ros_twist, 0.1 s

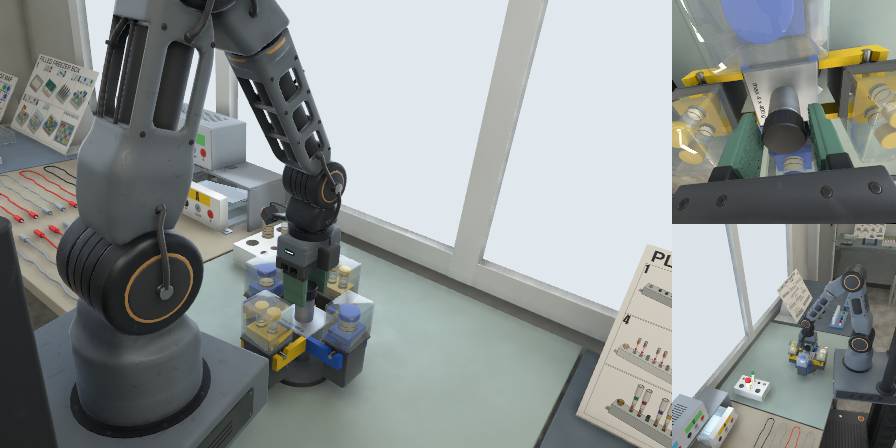R 333 -74 152, 0 0 -100, 99 -16 0, 45. Base. Camera -266 -369 591, 83 35 -43, 43 -90 9

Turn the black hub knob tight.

twist: {linear: {x: 0.000, y: 0.006, z: 0.000}, angular: {x: 0.00, y: 0.00, z: 0.00}}
gripper: {position: 0.045}
cmd_vel: {linear: {x: 0.000, y: 0.000}, angular: {z: 0.00}}
